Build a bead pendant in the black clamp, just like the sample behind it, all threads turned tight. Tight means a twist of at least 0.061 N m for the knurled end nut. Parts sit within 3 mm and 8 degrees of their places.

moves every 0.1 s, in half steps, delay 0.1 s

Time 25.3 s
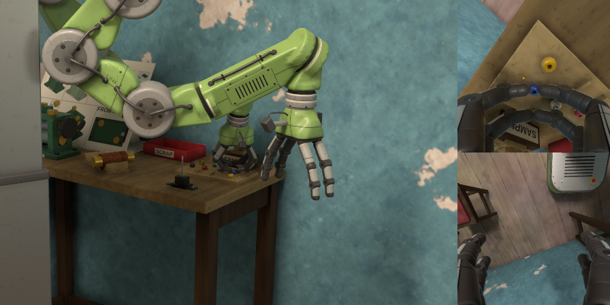C515 R536608604500600500440500580126t518426647i518574647m482574647r482426647e464573598 L506644753495596529401500483010t518513631i518487631m482492630r482508631e441586699

Lt500496499
L498494500
L498484500
L497474497500502500500
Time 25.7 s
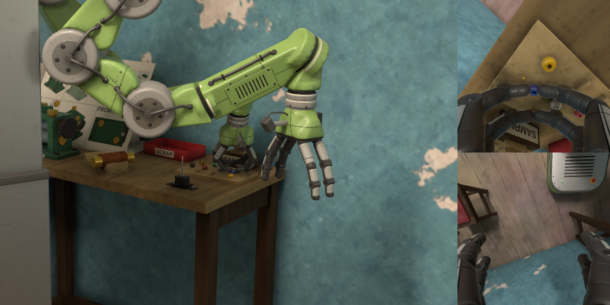C515 R536608604500600500440500580126t518426647i518574647m482574647r482426647e464573598 L506644753495596529401500483009t518512631i518488631m482493630r482507630e441586699

L491460494500506500500
L484448488500510500500
L470438479500516500500
L456436468500526500500
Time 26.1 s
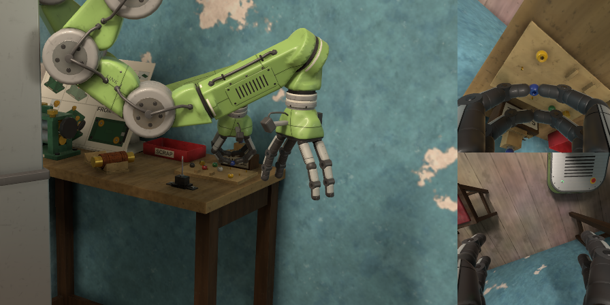C515 R536608604500600500440500580126t518426647i518574647m482574647r482426647e464573598 L505636752496596529401500487009t518512631i518488631m482493630r482507630e439587698

L444438457500536500500
L435446449500542500500
L431460442500546502500
L427478439500548502500
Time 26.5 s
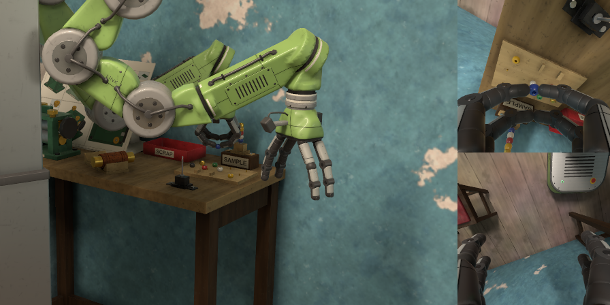C515 R536608604500600500440500580126t518426647i518574647m482574647r482426647e464573598 L494623743505595530401501512009t518512631i518488631m482493630r482507630e428593692

L429494442500546502500
L434506447498542502500
L448510458498534502500
L464512470500524502500
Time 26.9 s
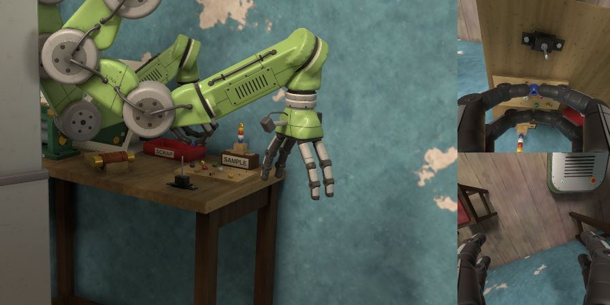C515 R536608604500600500440500580126t518426647i518574647m482574647r482426647e464573598 L481620732513595527408501540009t518512631i518488631m482493630r482507630e411597684

L481510484500512502500
L491504494500504502500
hold
L498500500
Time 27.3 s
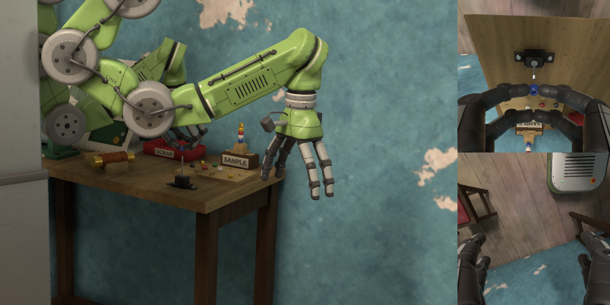C515 R536608604500600500440500580126t518426647i518574647m482574647r482426647e464573598 L475622727516596525416500554009t518512631i518488631m482493630r482507630e405598681

hold
L498502498
L498504498
L498508498
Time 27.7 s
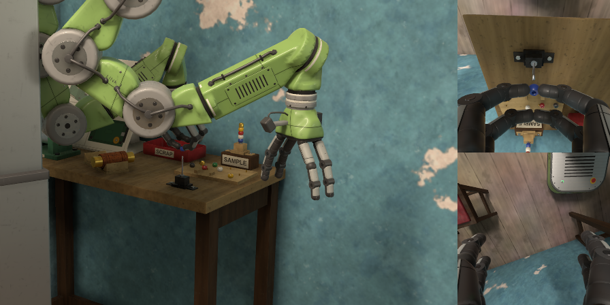C515 R536608604500600500440500580126t518426647i518574647m482574647r482426647e464573598 L475622727516596525415500553009t518512631i518488631m482493630r482507630e405598681

L498512498
L498516498
L497518497
L496520499
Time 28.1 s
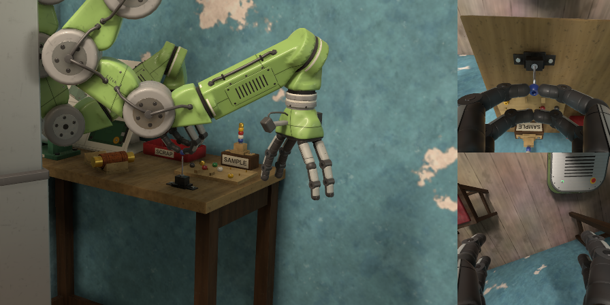C515 R536608604500600500440500580126t518426647i518574647m482574647r482426647e464573598 L475625726516596524415500553009t518512631i518488631m482493630r482507630e404599680

L498526500
L498532500
L498536500
L498534500
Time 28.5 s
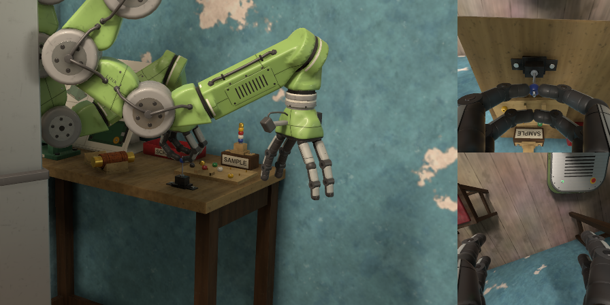C515 R536608604500600500440500580126t518426647i518574647m482574647r482426647e464573598 L475630726515596524415500553009t518512631i518488631m482493630r482507630e402600679

L498530498
L498522498
L498514500
L498506500
